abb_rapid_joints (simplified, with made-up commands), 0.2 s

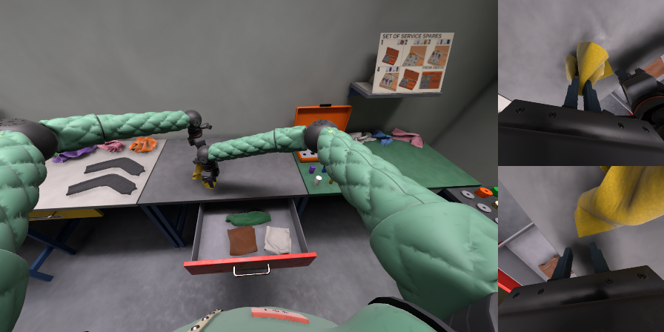R joints 79 10 -107 82 81 -70 3, 761 143 858, -1 0 -100, 96 -29 0, 33. L joints 87 36 -104 85 88 -74 -12, 884 200 976, 0 0 -100, -87 -49 0, 11. Torso joints 817. Base. Head -5 44. Camera 150 -3 1579, 71 -6 -70, -9 -100 0
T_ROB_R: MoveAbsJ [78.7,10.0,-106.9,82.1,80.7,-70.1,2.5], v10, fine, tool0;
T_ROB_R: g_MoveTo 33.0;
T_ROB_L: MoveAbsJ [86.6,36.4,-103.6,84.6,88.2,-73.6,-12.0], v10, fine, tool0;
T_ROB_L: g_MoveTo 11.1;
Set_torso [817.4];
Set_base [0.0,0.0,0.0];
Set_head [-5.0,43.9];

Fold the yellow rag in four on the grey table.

T_ROB_R: MoveAbsJ [77.4,8.3,-106.6,78.7,80.4,-69.3,1.9], v150, fine, tool0;
T_ROB_L: MoveAbsJ [86.7,36.3,-103.7,84.6,88.2,-73.7,-11.9], v10, fine, tool0;
T_ROB_L: g_MoveTo 6.8;
Set_head [-5.1,44.0];
